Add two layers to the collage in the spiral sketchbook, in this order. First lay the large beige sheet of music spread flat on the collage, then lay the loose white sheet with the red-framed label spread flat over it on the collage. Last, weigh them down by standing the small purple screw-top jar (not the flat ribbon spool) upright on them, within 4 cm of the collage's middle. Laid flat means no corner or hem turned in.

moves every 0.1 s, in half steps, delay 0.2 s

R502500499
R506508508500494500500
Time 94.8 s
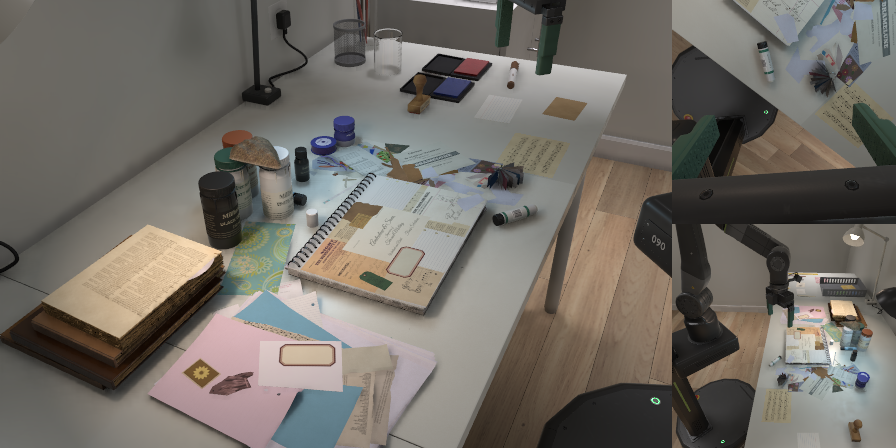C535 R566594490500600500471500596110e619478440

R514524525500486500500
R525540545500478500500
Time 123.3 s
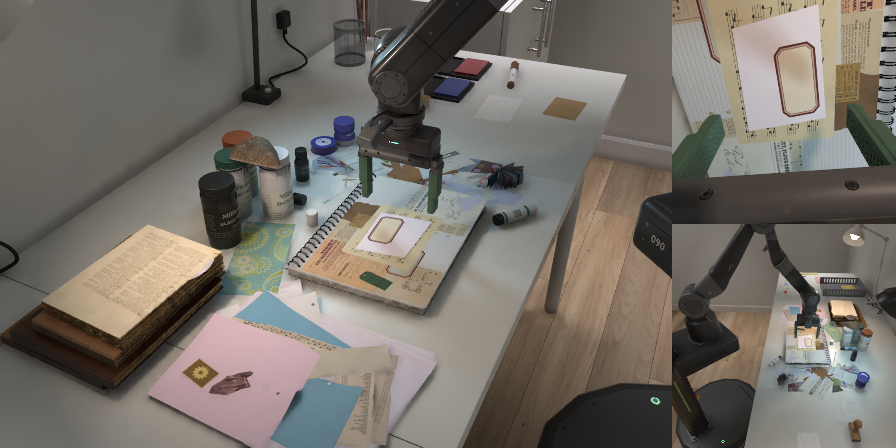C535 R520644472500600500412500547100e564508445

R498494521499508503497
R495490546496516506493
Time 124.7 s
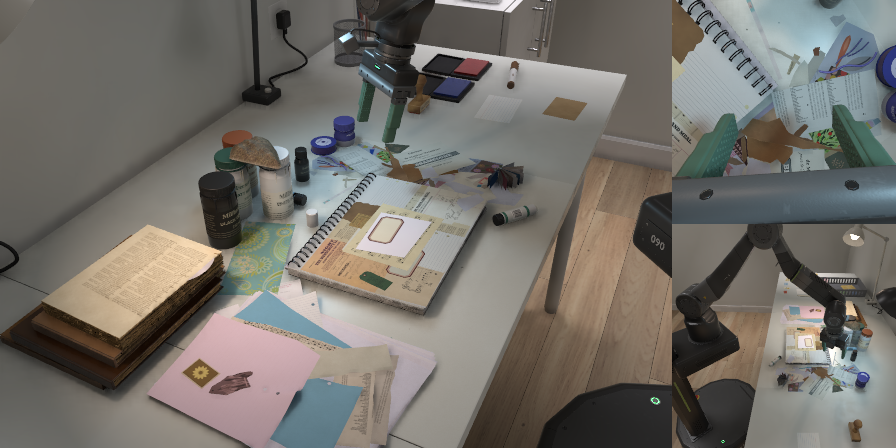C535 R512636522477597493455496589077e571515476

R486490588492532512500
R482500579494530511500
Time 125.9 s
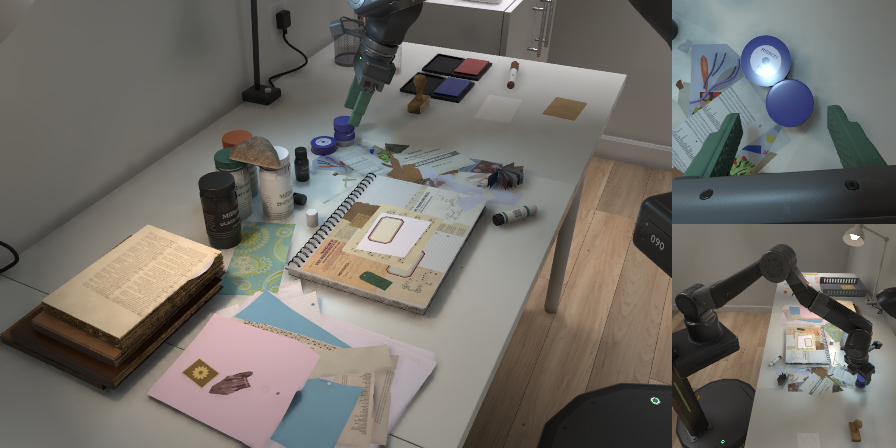C535 R502645553463593496491500600069e568535494

R489528501
R487538501
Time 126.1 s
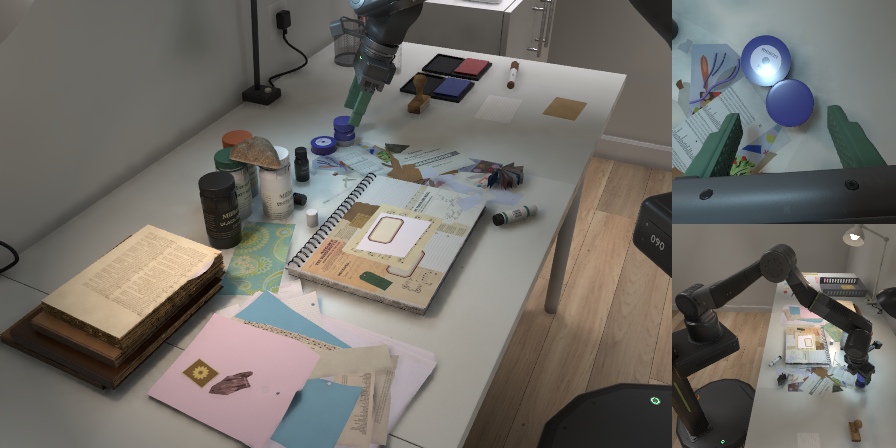C535 R502645553463593496491500600069e568535494

R486538502
R487534501
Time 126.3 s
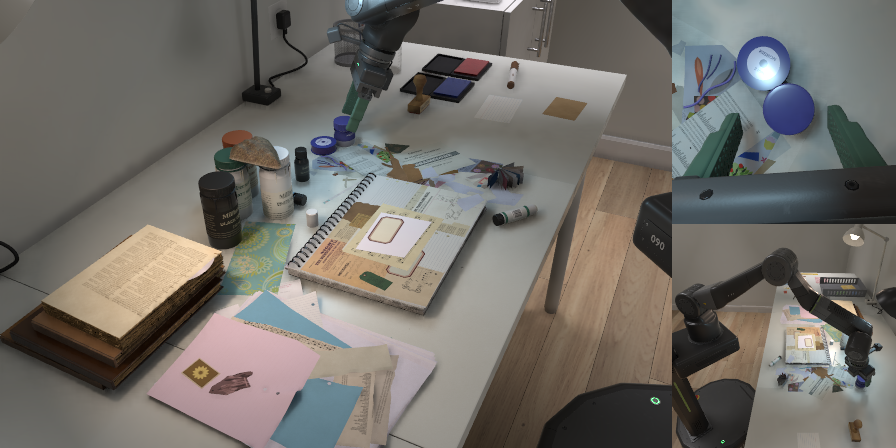C535 R500649553463593496491501600067e567538495

R490528502
R496514500
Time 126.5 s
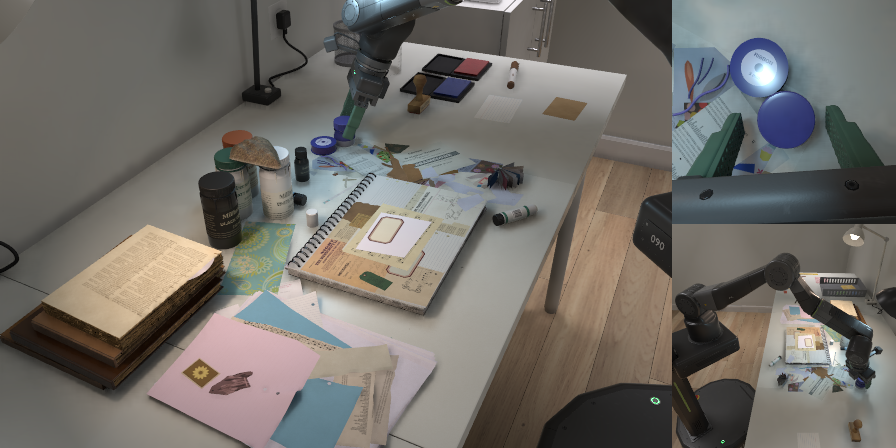C535 R498654554463593496490501600066e565542495

hold
hold
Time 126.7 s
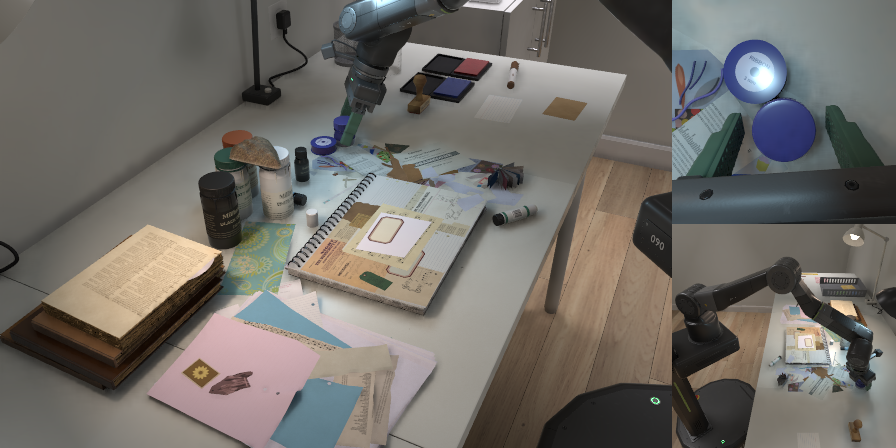C535 R497657554463593496491501600066e564545496

R503498501501500502496
R503498501
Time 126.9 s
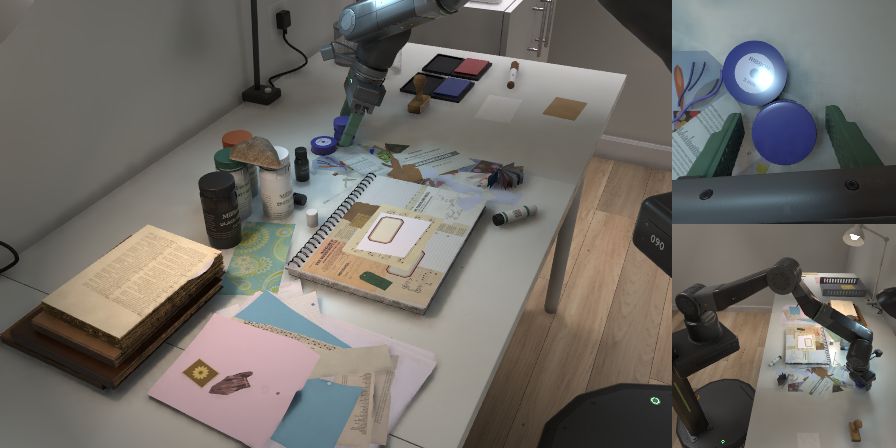C535 R497657554463593496491500600066e563546496

hold
hold
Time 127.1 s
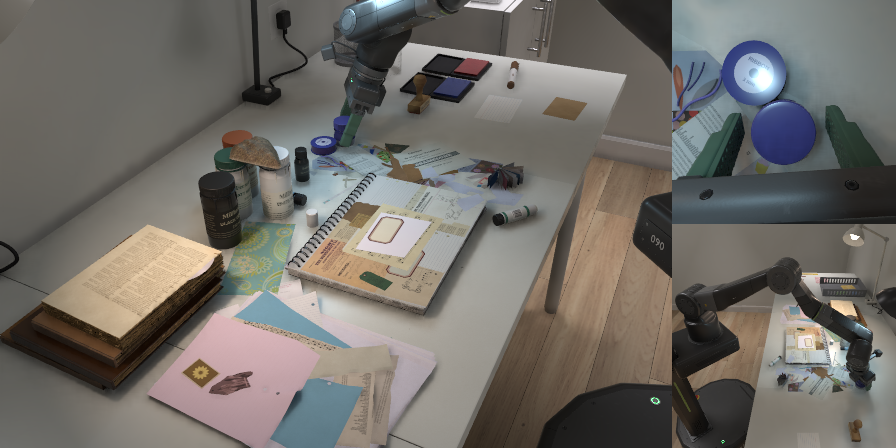C535 R497657554462593496491500600066e564546496

R501496497500500500496
hold
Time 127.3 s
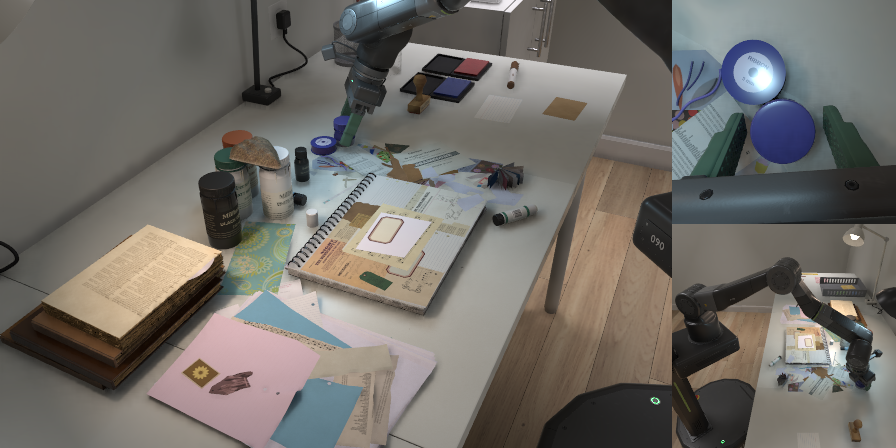C535 R497657554462593496491500600062e564546496

R502498499500500500496
hold
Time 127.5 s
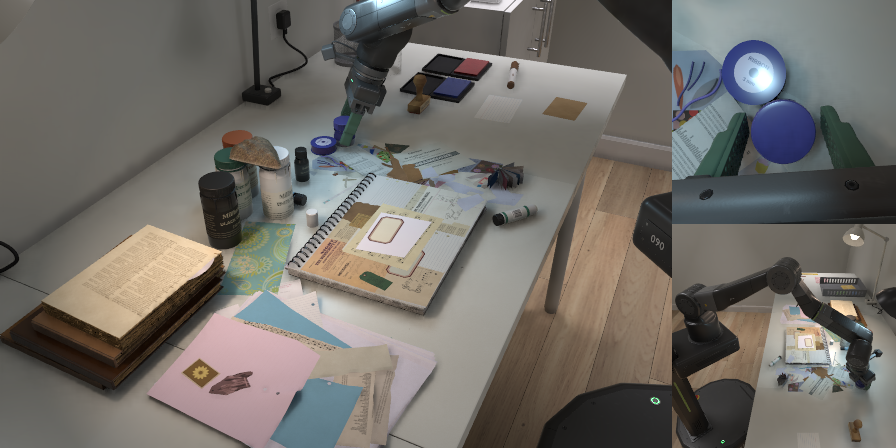C535 R497657554462593496491500600058e564545496

R502498499500500500496
hold
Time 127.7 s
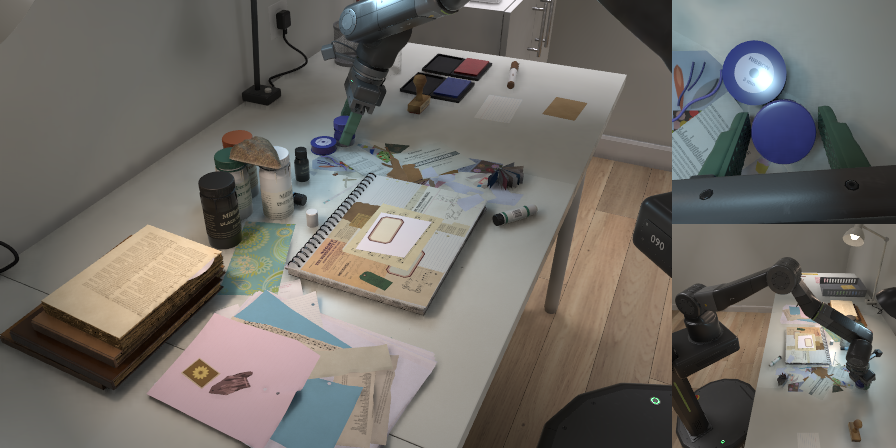C535 R497657554462593496491500600054e564545496

R502498499500500500496
hold
